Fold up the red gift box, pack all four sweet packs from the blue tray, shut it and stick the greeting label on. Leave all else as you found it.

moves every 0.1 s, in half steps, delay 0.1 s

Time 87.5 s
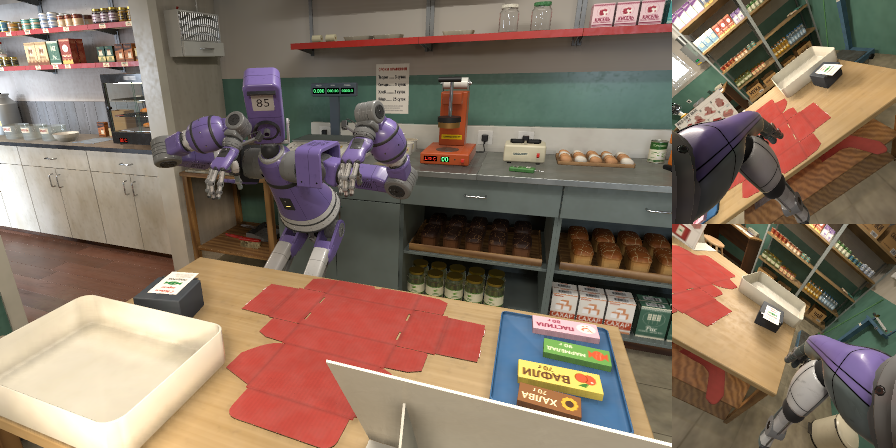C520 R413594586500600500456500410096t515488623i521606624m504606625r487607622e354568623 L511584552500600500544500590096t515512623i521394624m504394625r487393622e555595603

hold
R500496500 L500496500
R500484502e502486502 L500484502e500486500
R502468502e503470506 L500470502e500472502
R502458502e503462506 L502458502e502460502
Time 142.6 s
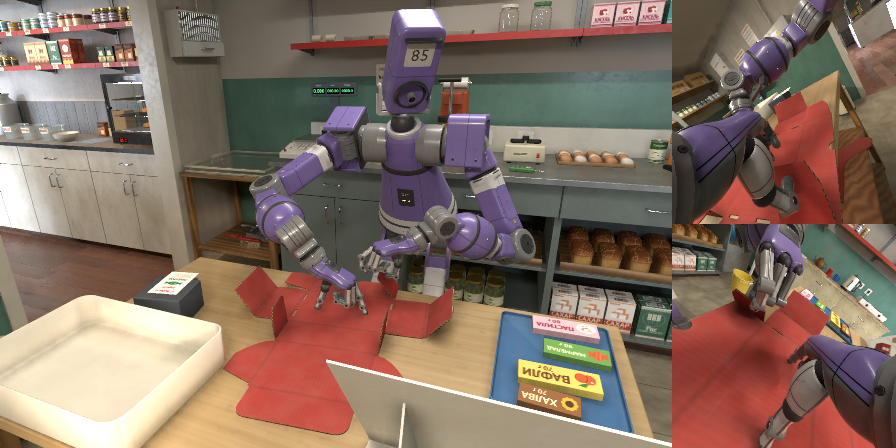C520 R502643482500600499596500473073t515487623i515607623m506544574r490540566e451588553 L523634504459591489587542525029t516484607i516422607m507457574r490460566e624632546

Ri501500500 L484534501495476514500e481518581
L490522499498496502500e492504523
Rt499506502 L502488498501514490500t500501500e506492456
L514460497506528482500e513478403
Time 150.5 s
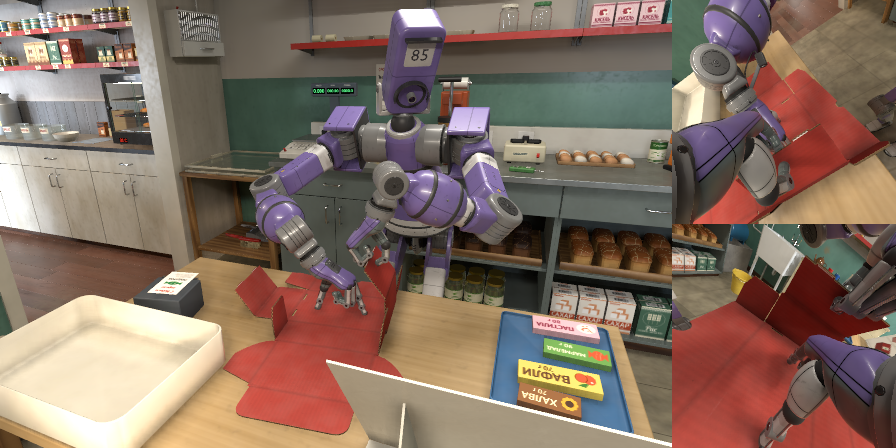C520 R502642482500600500596500473072t515487623i515606624m506544574r490540566e451588553 L522614478531595491591468475000t518465606i520450608m506455562r490457555e593589489

Rt500515502i500491502 L507502495t500497499i500502499
Rt500517501i500488502 L515502493502500504500t500501500i501500500
Rt500518499i500488502 L517500491t500502500i501499500
R500526504t500518497i500488501 L517500491502502504500t500502500i500498500
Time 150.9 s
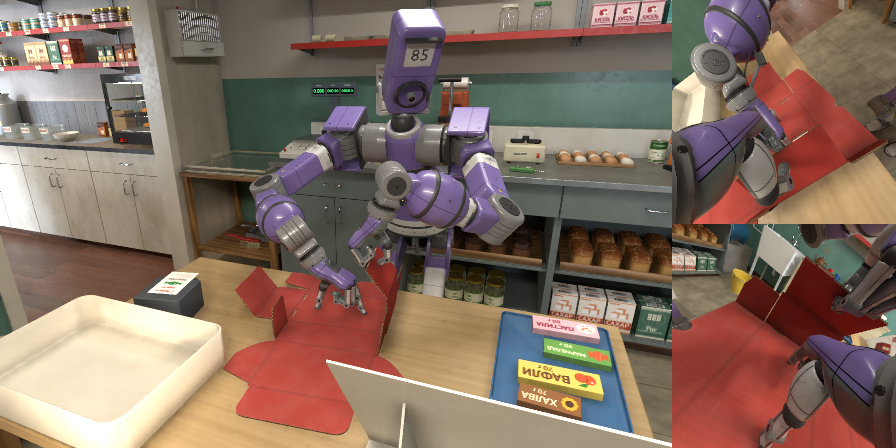C520 R501642482500600500596500473068t515490623i515602625m506544574r490540566e451588553 L524614477529595492592470475000t517466607i520449608m506455562r490457555e596590489

Rt500517493i500489500 L517500491502502504500t500502500i500497500
R500528504t500517487 L517496491503500506500t500505500i499493500m500500502r500501502
R499512506t500509491i501484493 L519476492503500506500t500511499i499486500m500501506r500501505
R501494510t500506491i501481488 L521456492503500508500t499517499i498483499m500502507r500502507
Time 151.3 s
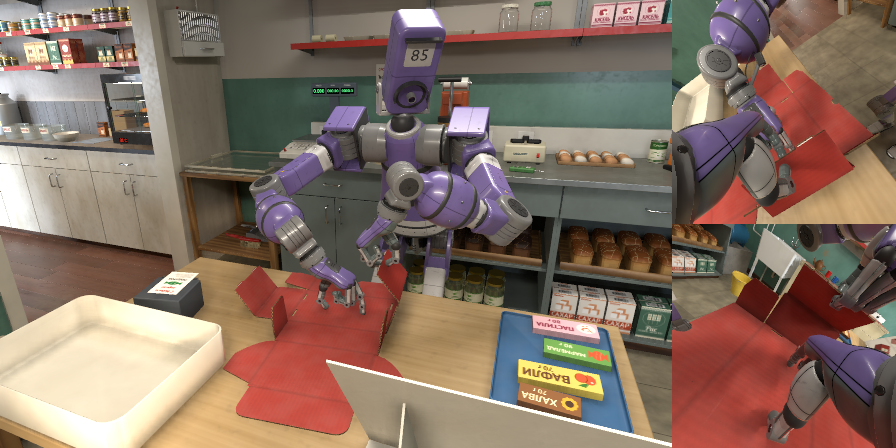C520 R502642482503600499596497473045t515511613i514600623m506544574r490540566e451589554 L528613476526596493593474474006t517471607i520443608m506455563r490458557e601590489

R503478510t500504495i502481485 L521444494501500508500t497516503i497482500m500501507r500502506
R505464507t501507496i501496503m500500499r500500499 L518446496501498508500t498514511i497483506m500500506r500501505
R501464506t501510497i501495508m500500497r500500497 L502470500501488508500t499512515i498483515
R496464504t500499500i500498495m499500500r499500500 L486498505501476508500t501515513i499483515r500500502
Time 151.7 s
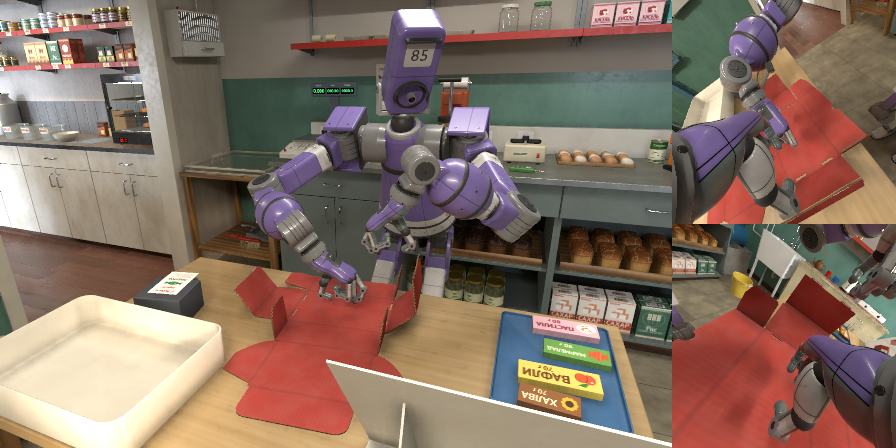C520 R502637484501600500596499473029t516518607i515580616m506544574r490540566e449586555 L531602475519598494595480475037t515490614i516420613m506457572r490460564e604587488

R492458501t500500501i500497494r499500500 L473510508501470510500t501517507i499484509m500500501
R490448503t500503500i500495496m500500498r500500498 L471512509499466510500t502514502i500487502
R485446509t500497500i500503497m500500501r501500501 L471512509499464510500t499507499i500490499
R478448516i500502495e478470516 L469514509499462512500t498504499
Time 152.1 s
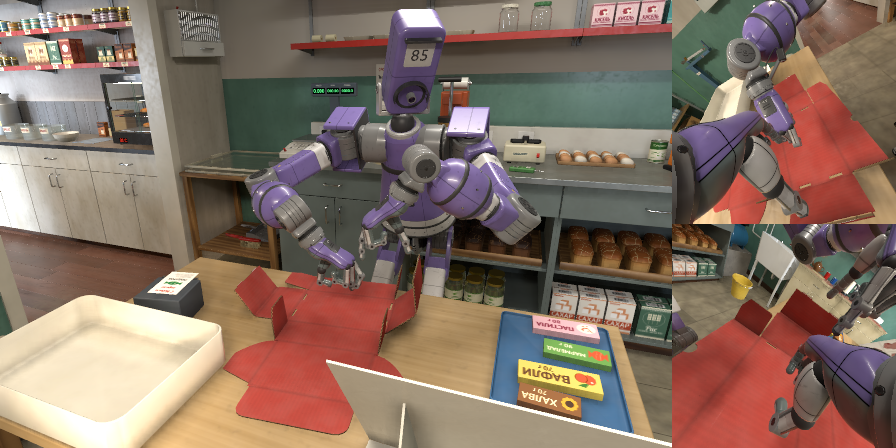C520 R501627485500600500596500473022t516522607i516574612m506544572r490540564e447582556 L526603477513599498599487498067t517510624i515398625m506457574r490460566e604591489

R471460528500500498500m500500502r500500502 L469512511499462512500
R466478541500500496500i500501499 L469514511499464512500t500502500
R461494549 L469522511499464512500
R461506549500500496500 L469532511499464510500
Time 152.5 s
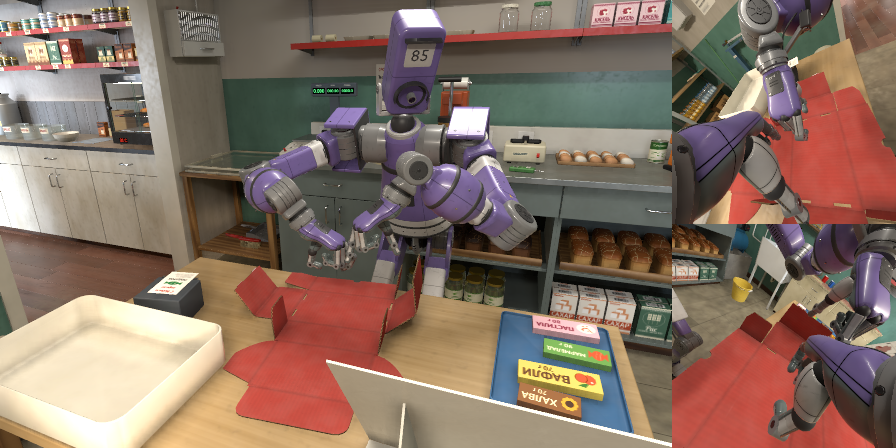C520 R494620492502600500596498473029t516516607i516578607m506543574r490540566e441579564 L518606479505600500596496526072t515513623i515394624m506457574r490460566e602596492

R461508549 L471546509499466508500
R461510551498500496500 L473560508497470506500
R463510549 L477570508498476502500
R461510549500500496500 L479576508500478500500
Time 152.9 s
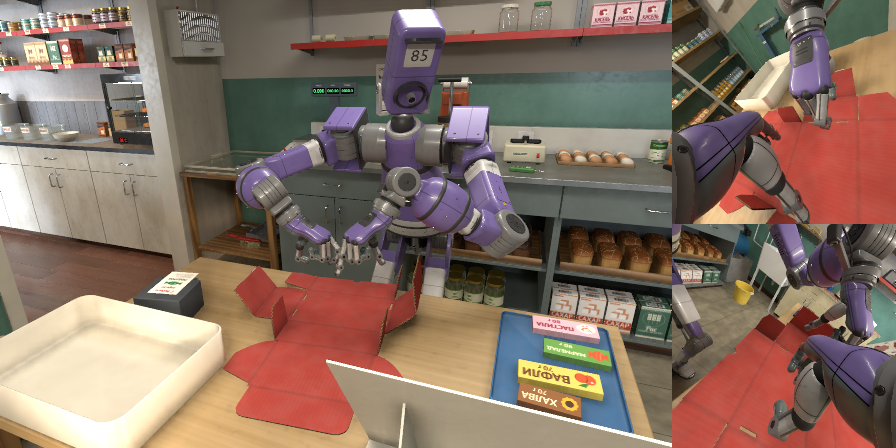C520 R486622502504600499596495473029t516516607i516578608m506543574r490540566e436579577 L512617481500600500587500548072t516512623i515394624m506457574r490460566e600604497

R461510549 L484574505500480500500
R463510549500498496500e485484559 L484572505500484500500
R463512551e487482559 L486568505500486500500
R461516549500500498500 L490558503498488500500
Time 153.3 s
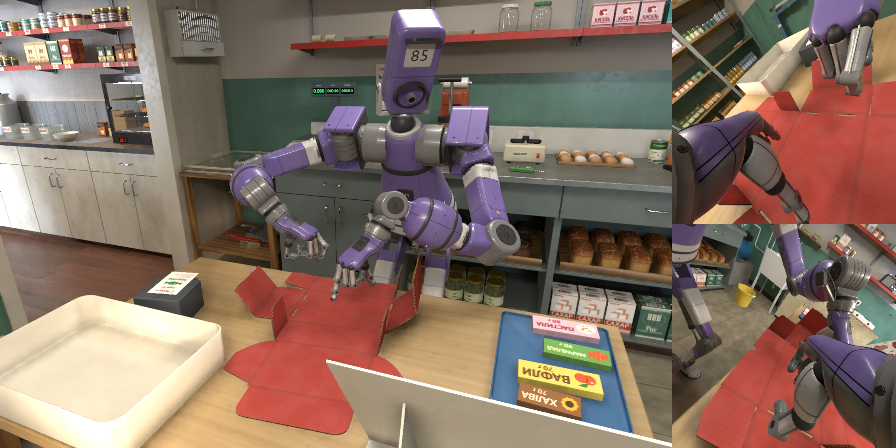C520 R478624513507600498596493473029t516516607i516578608m506543574r490540566e433577590 L508633482500600500580500560072t516512623i515394624m506457574r490460566e598612502

R466528541500500498500 L494542501
R471538533500500498500 L498530502500498500500
R478548524500500498500 L500526500
R482552516 L500524500
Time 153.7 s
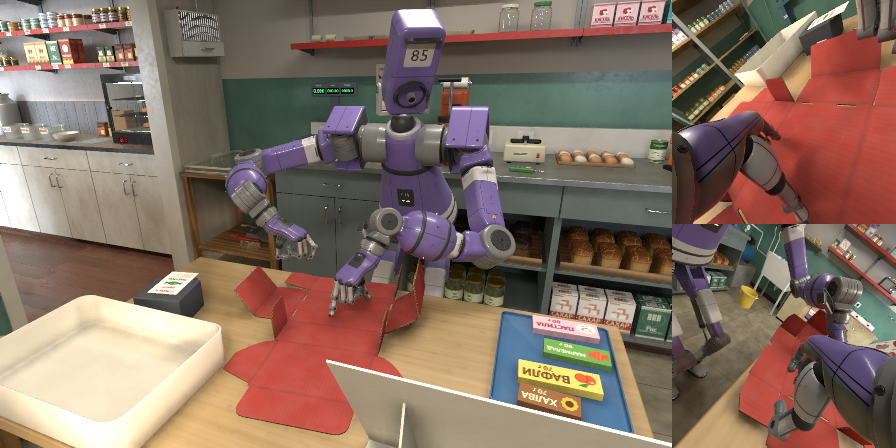C520 R471630522509600498596491473029t516516607i516578608m506543574r490540566e432577598 L507642482500600500577500564072t516512623i515394624m506457574r490460566e598615505

R489546511 L500524500
R491534505 L502530500500500500500t500498501
R496520502 L504530500i501500500
R498508498 Lt501495502
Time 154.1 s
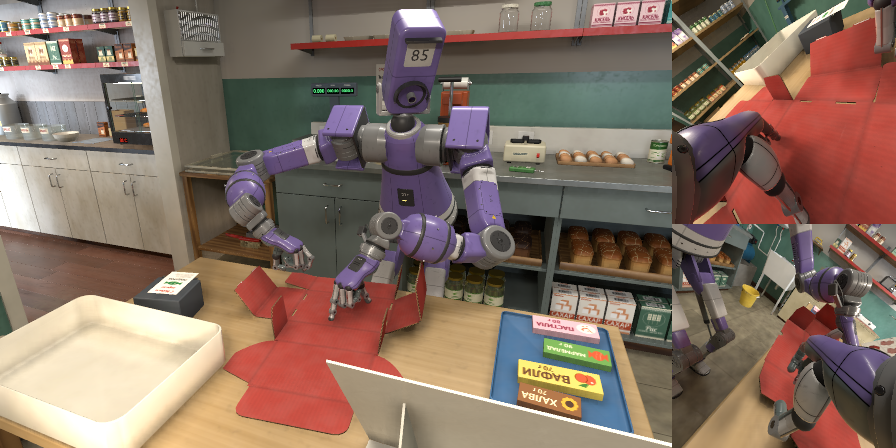C520 R469639524509600498596491473029t516516607i516578608m506543574r490540566e433579599 L507643482499600499577502563075t514516621i514395624m506457574r490460566e598615505

hold
Lt501494502
L504530500t501493502i502500500
Lt502492502
R498500496 Lt502492503
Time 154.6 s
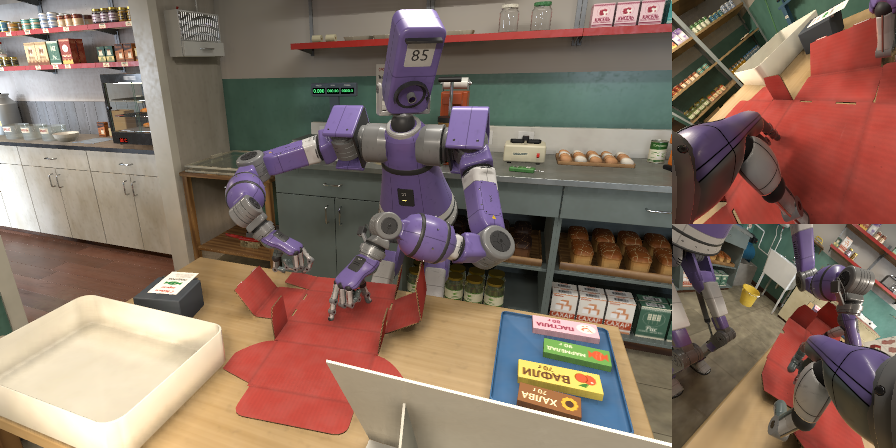C520 R469639524509600498596491473029t516516607i516578608m506543574r490540566e433579599 L507643482499600499577501564075t514516622i514394623m506457574r490460566e598615505

Lt502491503
Lt502490504i502501501
R498502496
Lt502489503i503501500
hold
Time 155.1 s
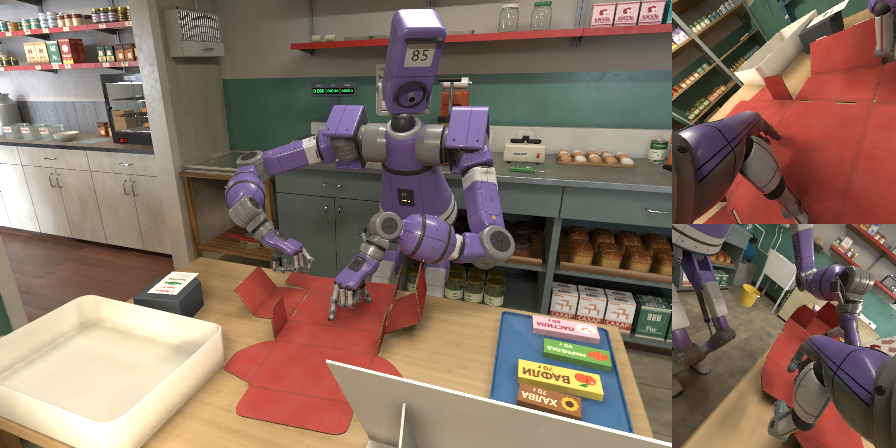C520 R469639524509600498596491473029t516516607i516578608m506543574r490540566e433579598 L507643482499600500577501564075t514515622i515394623m506457574r490460566e598615505

R498510498498500496500 Lt503488503
R498528498497502486500 Lt502487504i502503501
R504536496495502484500 Li502505502
R515526491497500490500 Lt502486504i502508503
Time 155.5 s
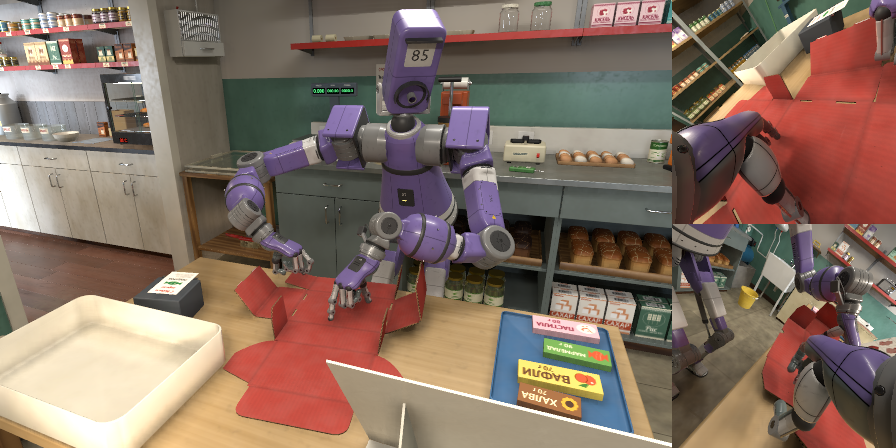C520 R469643523515599496595485473029t516516607i516578608m506543574r490540566e433582599 L507643482499600500577501564075t515515622i515393622m506457574r490460566e598615505

R525512490 Li503510503
R527502490 Lt503485505i503512504
R525488490503500508500 Li503513504
R523470490505500516500 Lt503484504i502515504
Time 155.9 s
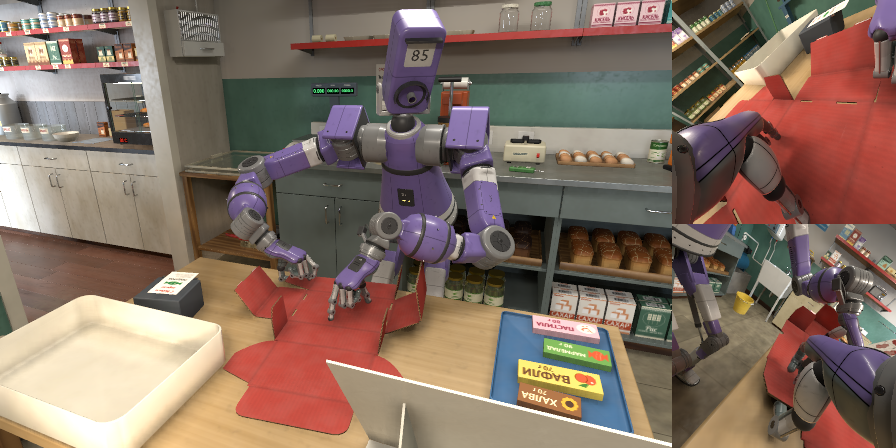C520 R474645522517598496595482473029t516516607i516578608m506543574r490540566e434583597 L507642482499600499577501564075t515515622i516394623m506457574r490460566e598615505

R525458490505500514500 Lt503483505
R533456489e495482486
R539460486500506498500 Lt503482505
R544468480497516492500 Lt503481505
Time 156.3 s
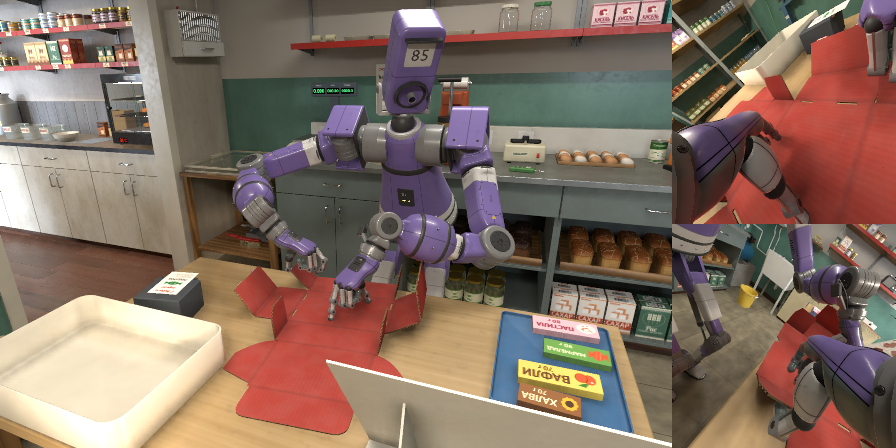C520 R481636520509600498596491472030t516516607i516578608m506543574r490540566e433580594 L507642482499600499577502564074t515515622i516395624m506457574r490460566e598615505

R546478476491530483500 Lt502481505
R543492474488544475500 Lt502480505
R536504475485552470500t499500500
R532512477479554470500 Lt502479505
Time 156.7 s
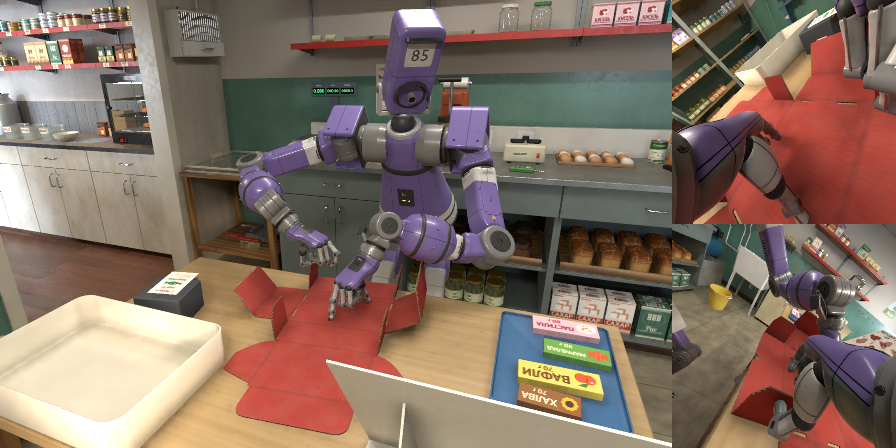C520 R491632515521597488583476450030t516516607i516578608m506543574r490540566e433581599 L507642482499600499577501564074t515515622i516395624m506457574r490460566e598615505

R524516482480548476500
R515518487484536482500t500501500 Lt502478505
R511518491487526489500 Li501514503
R509520493489524491500 Lt503477505
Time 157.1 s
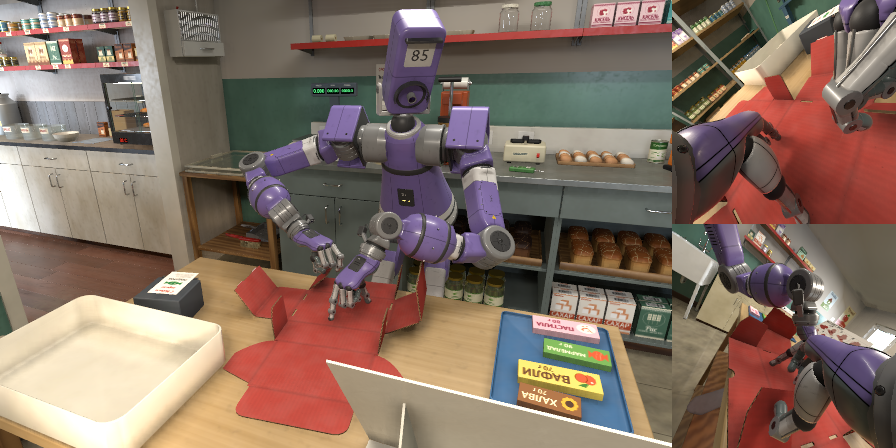C520 R496634511529590467559456432029t515516607i516578608m506543574r490540566e434582605 L507642482499600499577501564074t515514622i516395624m506457574r490460566e598615505

R509520493491518491500
R512526495494510495500t501500500 Li501514504
R507518495500500500500 Lt503476505
R492494499506490505500e489474485
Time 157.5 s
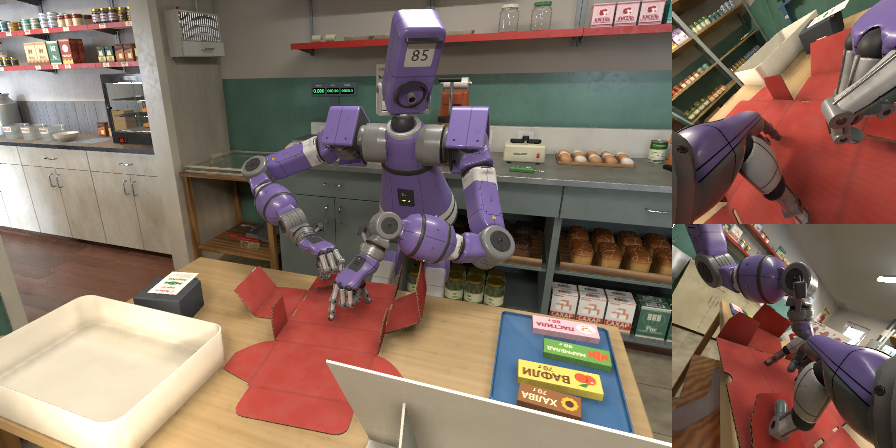C520 R499639510529587460549450429029t515517607i516578608m506543574r490540566e436587606 L507642482499600499577501564073t515514622i515395624m506457574r490460566e598615505

R480472502509480509500t501499500e483456484 Lt503476505e510504505
R477470508515468515500e489466485
R477474512518458518500e494478477
R472484518520454522500 Lt504475505
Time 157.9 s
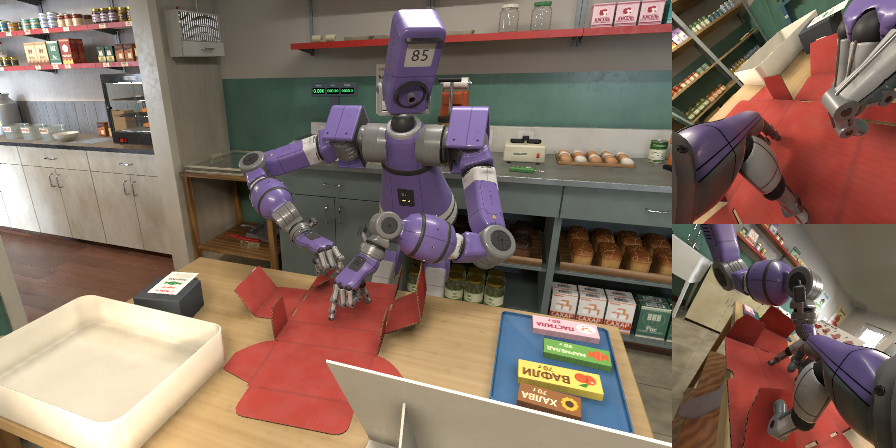C520 R495634512527592472566461435030t517516607i516578608m506543574r490540566e433580602 L507642482499600499577501564073t515514622i515395624m506457574r490460566e599614505

R466494521520456526500
R461502527519458530500t499500500
R459506528517460532500
R462508525516464528500
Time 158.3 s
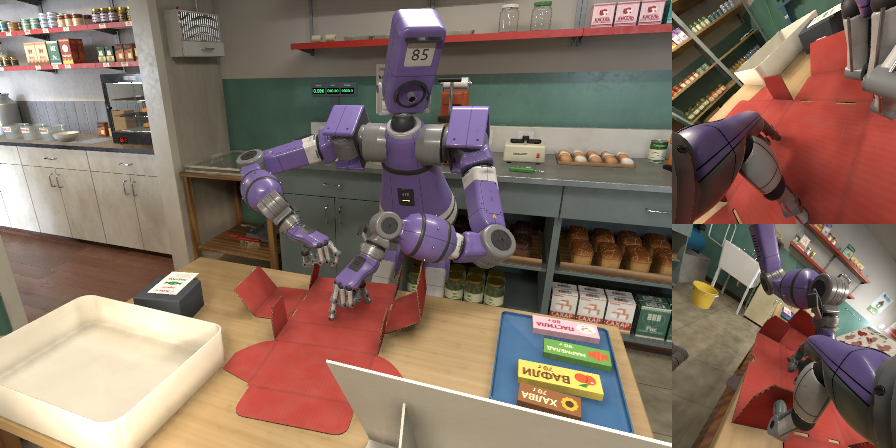C520 R488633518514599491589484457030t516516607i516578608m506543574r490540566e432578597 L507642482499600500577501563073t515514622i515395624m506457574r490460566e599614505

R466510521514470525500
R481508512509484515500
R492504501 Lt503476505
hold
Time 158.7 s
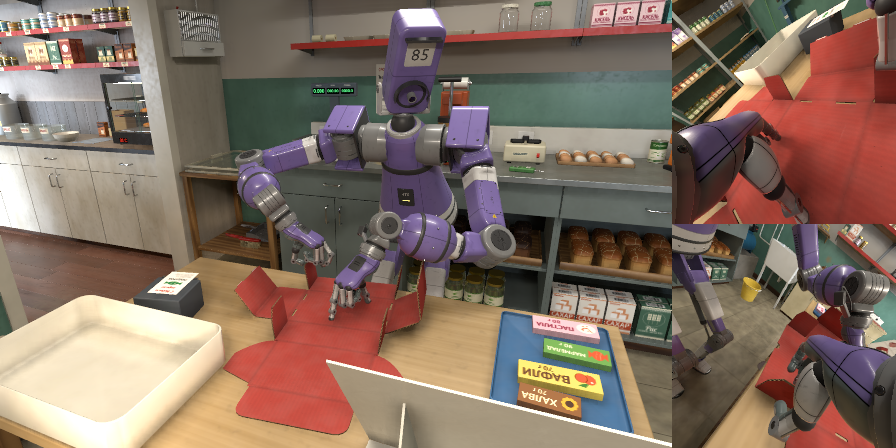C520 R482634523501600500596499472030t516516607i516578608m506543574r490540566e432577594 L507642482499600500577501563073t515514622i515395624m506457574r490460566e599614505

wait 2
Lt503477505
hold
R498504498
Li502513503
Lt503478505
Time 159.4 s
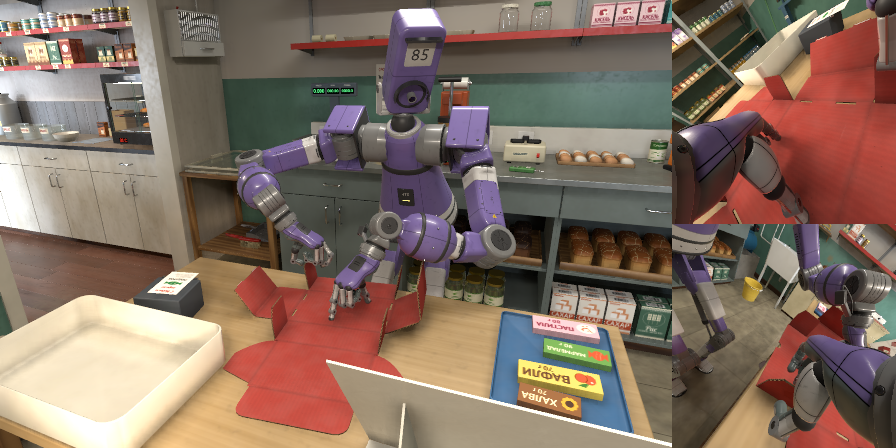C520 R482634523501600500596499472030t516516607i516578608m506543574r490540566e432577594 L507642482499600499577501564073t515514622i515395624m506457574r490460566e599614505

hold
hold
hold
Lt503478505
hold
hold
hold
hold
hold
Lt503479505
hold
hold
hold
Li501513503
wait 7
Lt502479505
hold
Rt501504500i501496500
Rt501505500i501495500
Ri501495500
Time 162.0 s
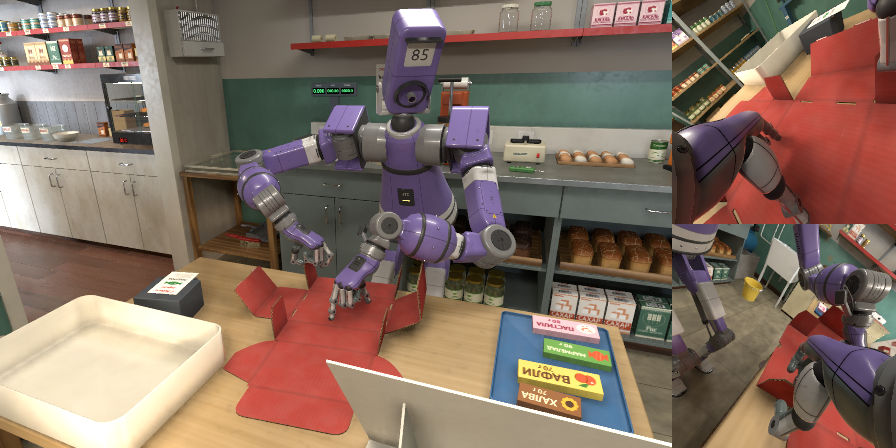C520 R482634523501600500596499472025t516519607i517575608m506543574r490540566e432577594 L507642482499600499577501564073t515514622i515396624m506457574r490460566e599614505

Rt500504500i500495500
Ri500495500
Ri500495500
Rt501501499i501495500
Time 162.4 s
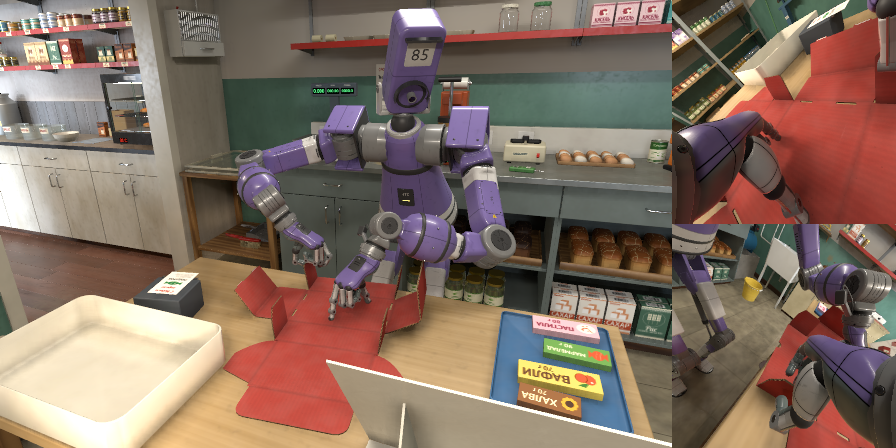C520 R482634523501600500596499472018t516523607i517568608m506543574r490540566e432577594 L507642482499600499577501564073t515514622i515396624m506457574r490460566e599614505

Rt501503499i501495500
Rt501504500i501495500
Rt500504500i500495500
Rt500504500i500495500
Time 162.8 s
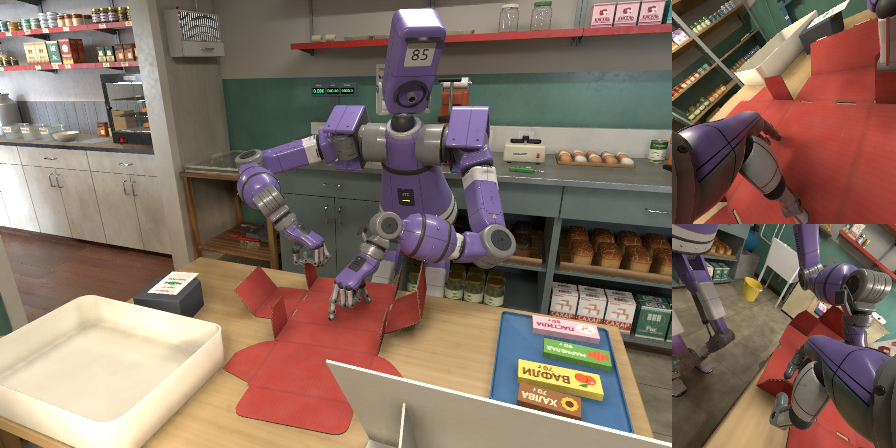C520 R482634523501600500596499472011t517527606i518562608m506543574r490540566e432577594 L507642482499600499577501564073t515514622i515396624m506457574r490460566e599614505

Rt500504500i500495500 Lt503479505
Rt500503500i500495500
Rt500503500i500495500
Rt500504500i501495500
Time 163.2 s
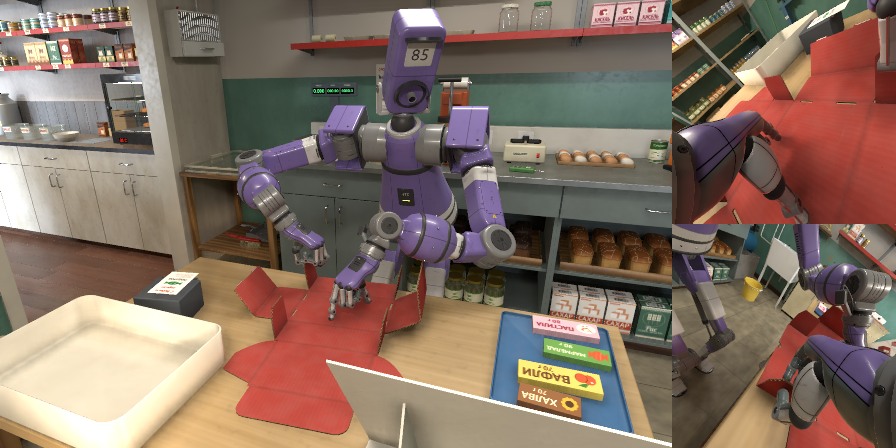C520 R482634523501600500596499472004t517531606i518557608m506543574r490540566e432577594 L507642482499600499577501564073t515514622i515396624m506457574r490460566e599614505

Rt500504500i501494499
Rt500504500
Rt500504500
Rt500500499
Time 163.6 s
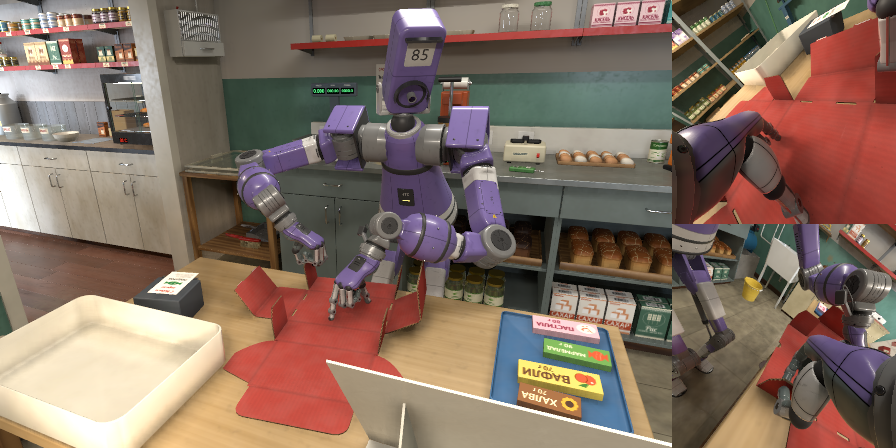C520 R482634523501600500596499472000t517535607i519552608m506543574r490540566e432577594 L507642482499600499577501564073t515514622i515396624m506457574r490460566e599614505

Rt501504497i501495497m500500498r500500498
Rt502508494i502491494m500500497r500500497
Rt502511494i502490493m500500497r500500497
Rt501511494i502489493m500500497r500500497
Rm500500497r500500497
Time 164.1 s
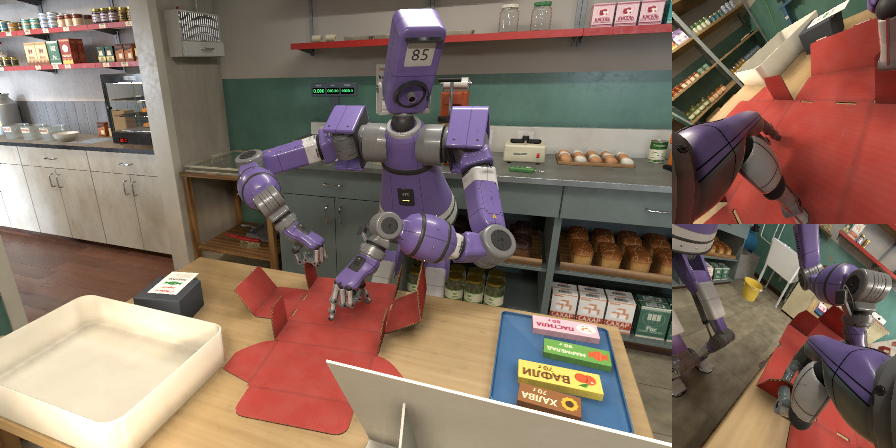C520 R482634523501600500596499472000t518536606i519551607m506544572r490540563e432577594 L507642482499600499577501564073t515514622i515395624m506457574r490460566e599614505

Rm500500497r500500497
Rt501512494m500500497r500500497
hold
Rm500500497r500501497
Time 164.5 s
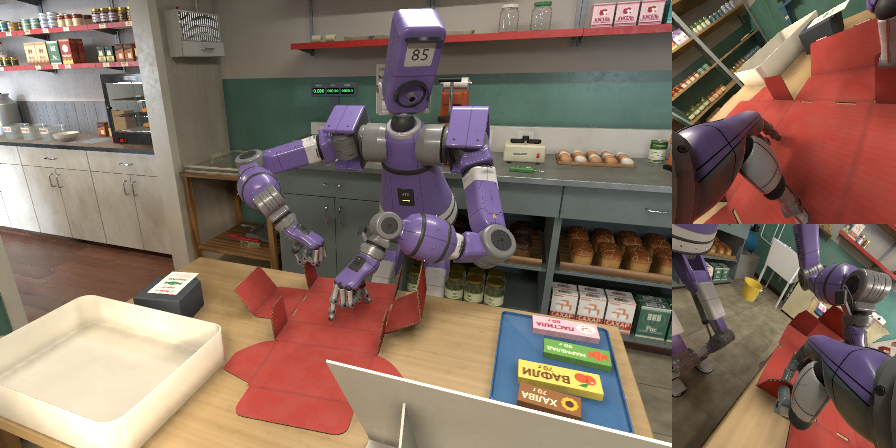C520 R482634523501600500596499472000t518536606i520550607m506544568r490540559e432577594 L507642482499600499577501564073t515514622i515396624m506457574r490460566e599614505

R499498494
R496488480t501511494m500500497
R493480465m500500497r500501499
R490478457 Lt503480505
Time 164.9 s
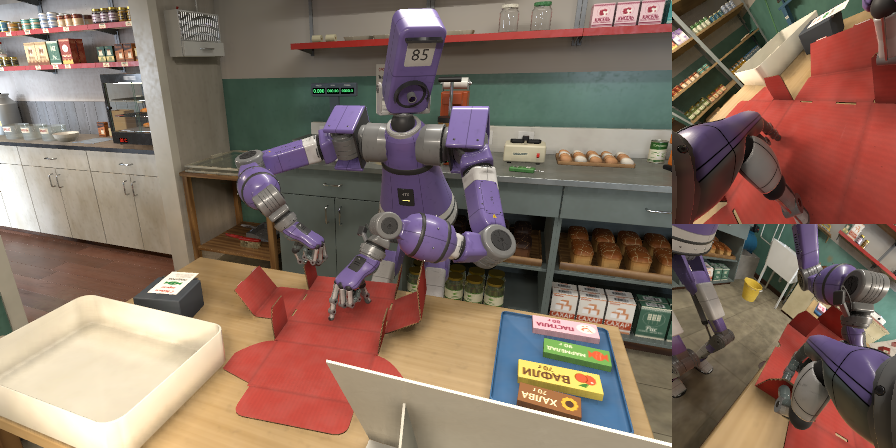C520 R482632521501600500596499472000t517536606i520551608m506544565r490541557e433578591 L507642482499600499577501564073t515514622i515395624m506457574r490460566e599614505

R486482451
R485488448500500502500
R485492446e506496458
R485500448
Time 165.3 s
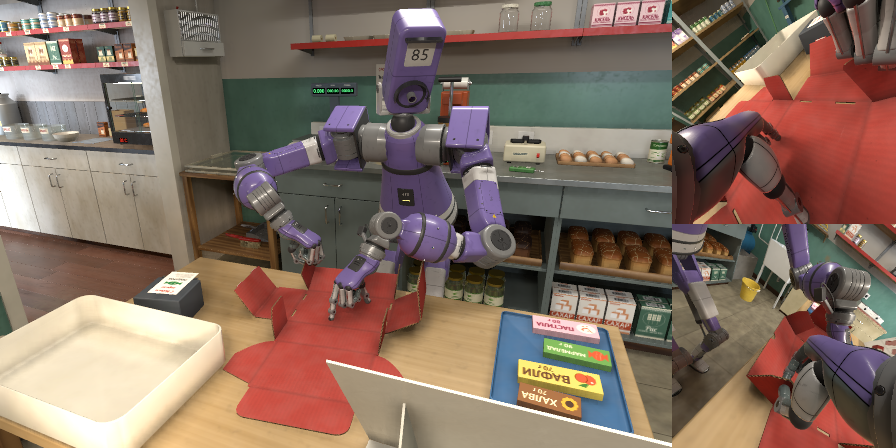C520 R480629512501600501596500473000t518536606i520550608m506544563r490542556e434578583 L507642482499600499577501564073t515514622i515395624m506457574r490460566e599614505

R485506448 Lt503480505
R485512448
R484518450
R486524455
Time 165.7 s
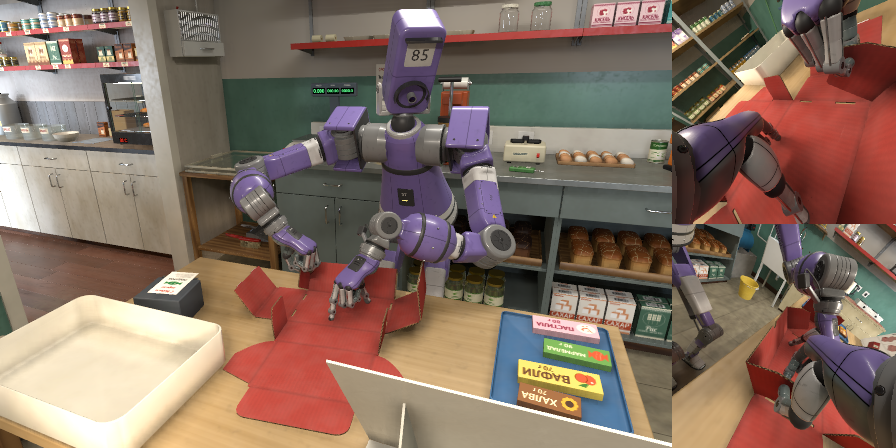C520 R477631502501600501596500473000t518536606i520550607m506544563r490542556e437580575 L507642482499600499577501564072t515513622i515395624m506457574r490460566e598614505

R488524461
R492516475
hold
R497502494
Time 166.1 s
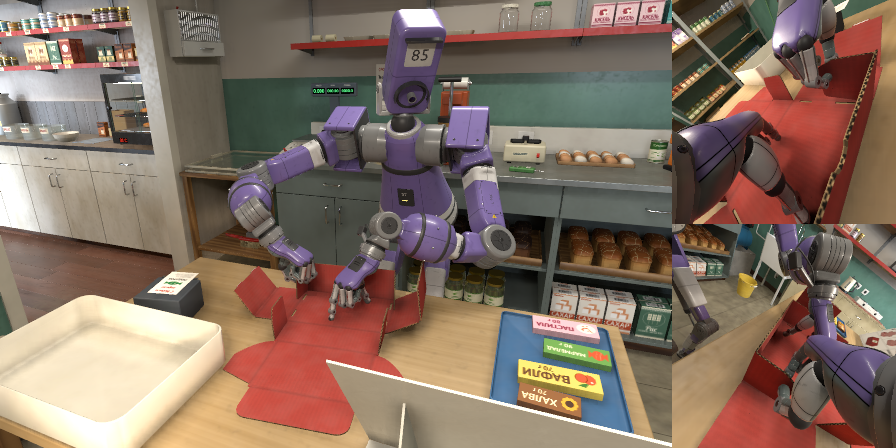C520 R476634497500600501596500473000t519536606i520550607m506544563r490542556e439582571 L507642482499600499577501564072t515513622i515395624m506457574r490460566e599614505

Lt502480505
Li502513504
hold
Li502513503
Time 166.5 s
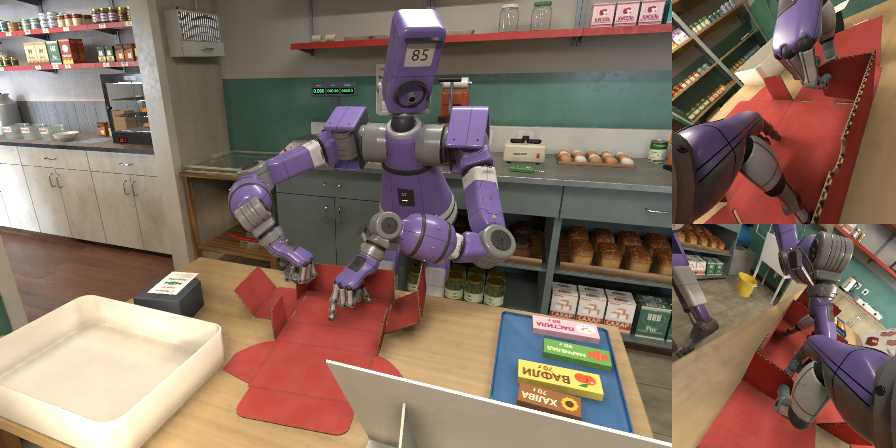C520 R475634497500600501596500472000t519536606i520550607m506544563r490542556e438582571 L507642482499600499577501564072t515513623i515396624m506457574r490460566e599614505

Rt500510495m500501500r500501500 Lt502481504
R497500494t500505498i501495497
R496498496t500499500i500500501m500499500r500499500
R498498498i500501500m500499500r500499500
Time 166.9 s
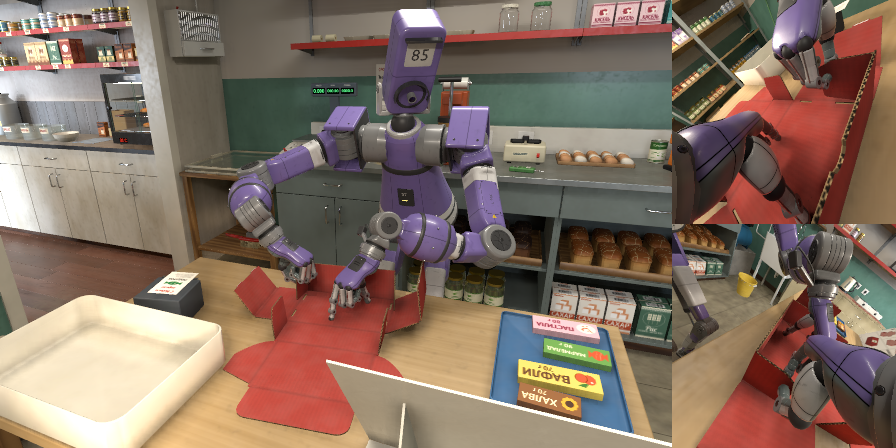C520 R475634497500600500596500472000t519536606i521551608m506545563r490543556e438581571 L507642482499600499577501564072t515514622i515396624m506457574r490460566e599614505

R498498500t500498500i499502500
R500498500500498500500t500498500i500502500 Lt503479505
R500496502t500496500i499505500m500500502r500500502
R495484493t499491500i498512500m500499506r500499505
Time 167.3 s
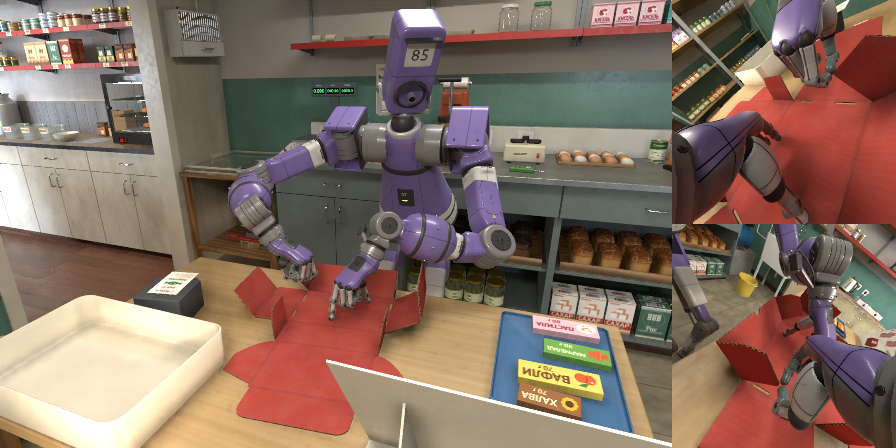C520 R476633497500600500596500473001t519533606i520554608m506544563r490542556e438581572 L507642482499600499577501564072t515514622i515396624m506457574r490460566e599614505

R488468483t499491500i498514500m500499507r500498506
R470456479500500496500t498495500m500500506r500499506
R445458485499500492500t499500500i499504500m500500505r500500505 Lt502478505
R422472497497500486500t500502500r500500503
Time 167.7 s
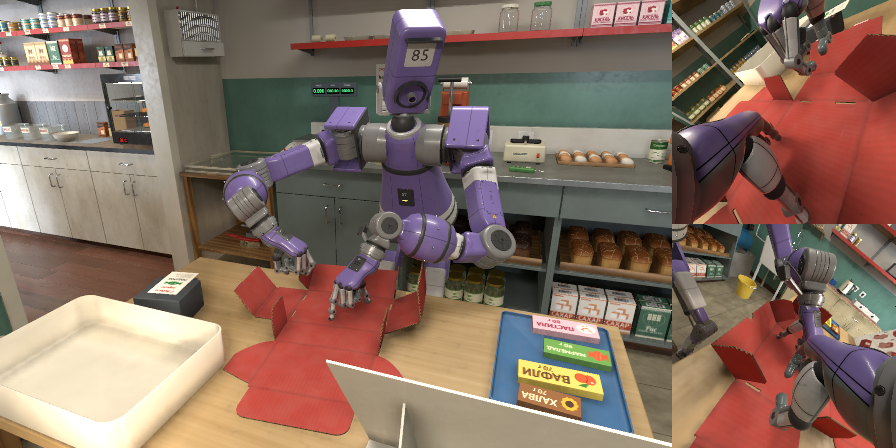C520 R469624495503600499596497473015t517525606i518567608m506543572r490540564e438578570 L507642482499600499577501564072t515513623i515396624m506457574r490460566e599614505

R411494510495500484500m500500502r500500502e493494513
R402506517496500482500e495498514
R402510519496500482500e500502502
R408516518496500482500e507506489
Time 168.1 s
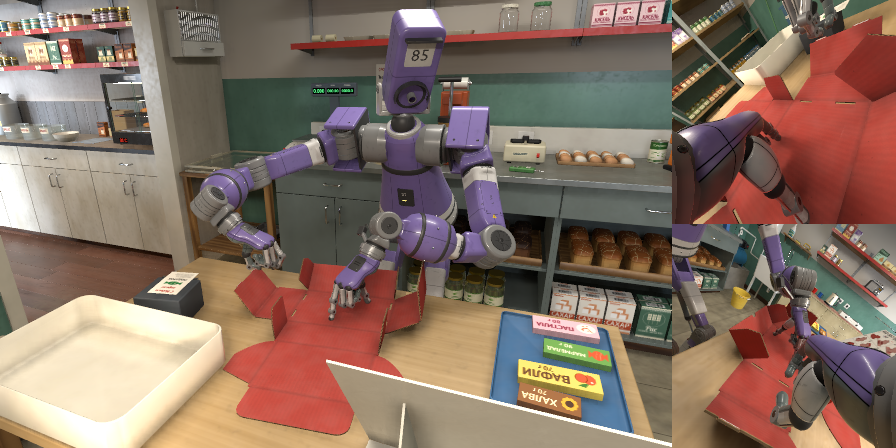C520 R450624498517599496595483474013t517527606i517567608m506543573r490540566e437578572 L507642482499600499577501564072t515513623i515396624m506457574r490460566e599614505

R416522516495500484500m500500501
R451534510497500488500
R496544498
R523548490
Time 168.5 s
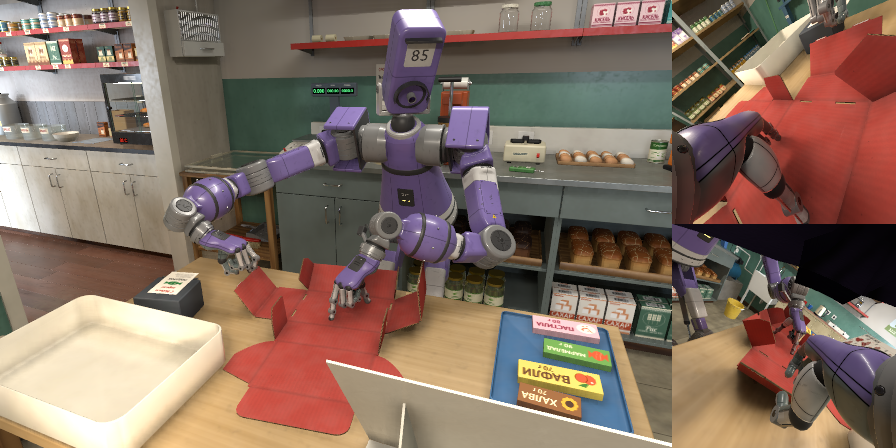C520 R440630500526596493593473474013t517527606i517567608m506543574r490540566e440581568 L507642482499600499577501564072t515513623i515396624m506457574r490460566e599614505

R527546488
R519534492
R509516495
R500504496
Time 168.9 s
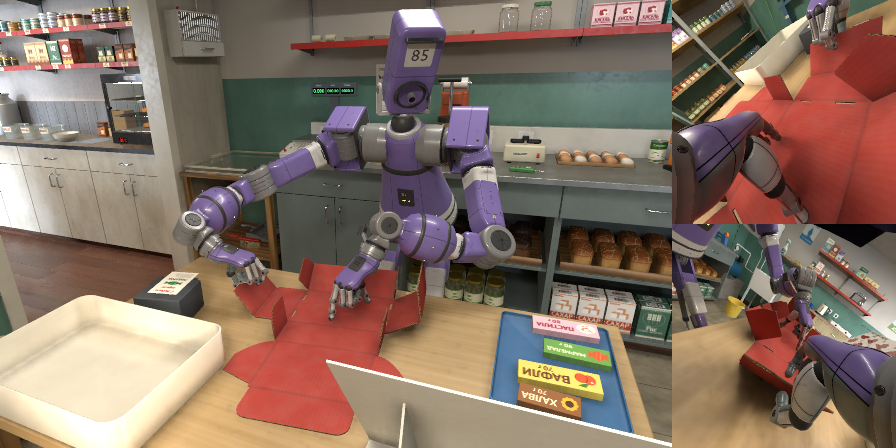C520 R444636499525596493593474474013t517527606i517567608m506543574r490540566e441584568 L507642482499600499577501564072t515513623i515396624m506457574r490460566e599614505

hold
hold
hold
hold
hold
hold
hold
hold
hold
Li501513503
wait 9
Rt500505500i501495500
hold
Ri500495500
Ri500495500
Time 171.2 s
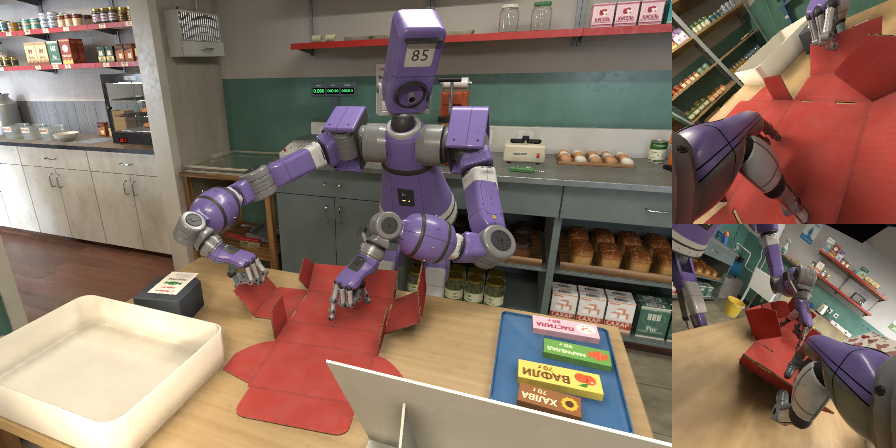C520 R444636499525597493593474474007t518531606i518563608m506543574r490540566e441584568 L507642482499600499577501564072t515513623i515396624m506457574r490460566e599614505

Rt500501500i500495500
Rt500502500i501495500
Rt500503500i501495500
Rt500504500i501495500
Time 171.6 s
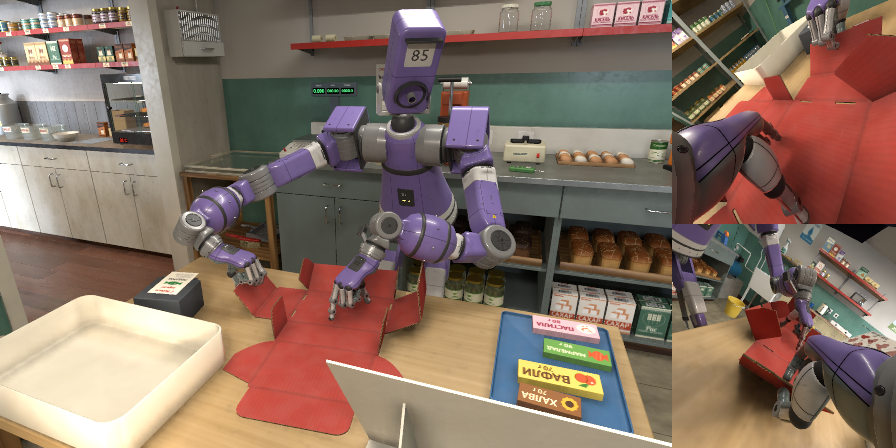C520 R444636499525597493593474474002t517533606i519557608m506543574r490540566e441584568 L507642482499600499577501564072t515513623i515396624m506457574r490460566e599614505

Ri500495499
Rt500501500i500499499 Lt503478504
Rt501502498i501496497m500500499r500500499
Rt501507495i502492494m500500497r500500497
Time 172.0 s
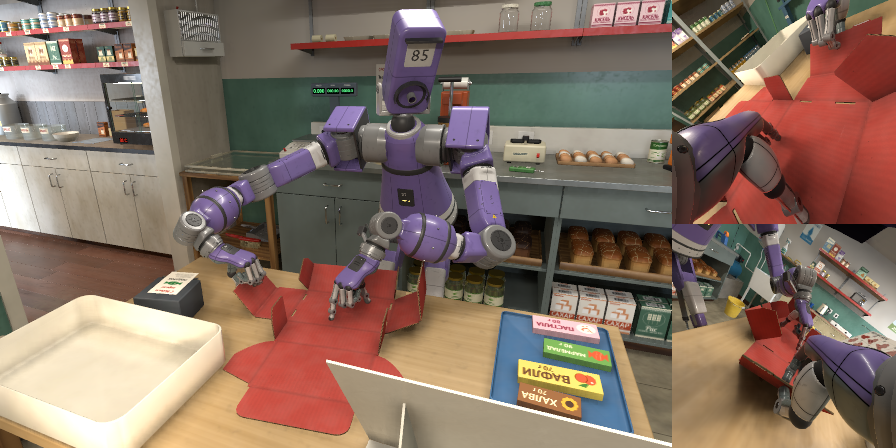C520 R444636499525597493593474474000t517535607i519554608m506543574r490540566e441584568 L507642482499600500577501564072t515513623i515396624m506457574r490460566e598614505

Rt501511493i502489493
Rt501510494m500500497r500500497 Lt503477505
Rt501510494i502489494m500500497r500500497
Rm500500497
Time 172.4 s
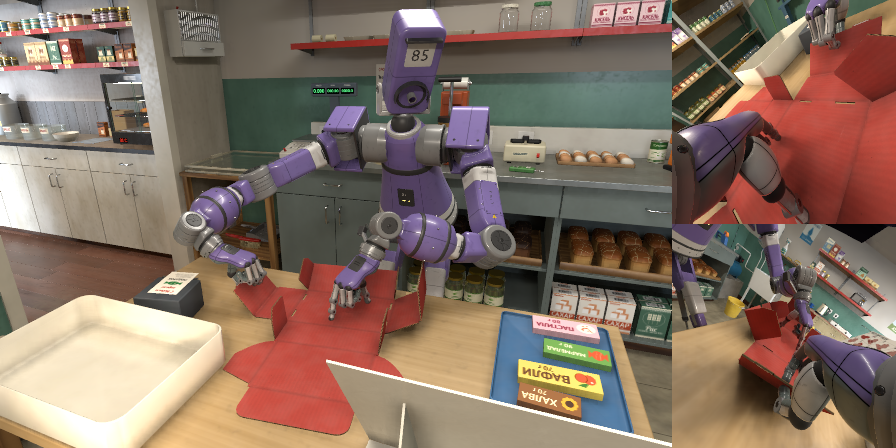C520 R445636499525596493593474474000t518536606i519554607m506543570r490540562e441584568 L507642482499600500577501564072t515513623i515395624m506457574r490460566e599614505

R505498494503500508500i502489494m500500497r500500497
R521492490506500521500m500500497
R533480487509500531500m500500497r500501497
R539470486511500533500e487466515
